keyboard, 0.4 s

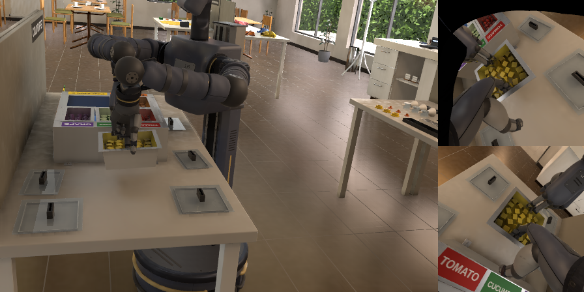R -249 443 1337, -9 94 34, 25 35 -90, 69, tips 15 9 125, 24 93 125, 6 93 126, -10 40 66, -21 39 60. L -197 443 1135, 9 94 -34, 24 -35 -90, 70, tips 15 -9 124, 24 -94 125, 7 -95 126, -10 -40 66, -21 -39 60. Base. Camera 576, 3 34 94, 100 -9 0

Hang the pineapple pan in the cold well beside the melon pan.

R> a49 r53 w43 q11 x19 index -1 -6 -1 middle 0 -6 -2 L> a11 r53 w62 q11 x20 index 0 7 -2 middle 0 7 -3
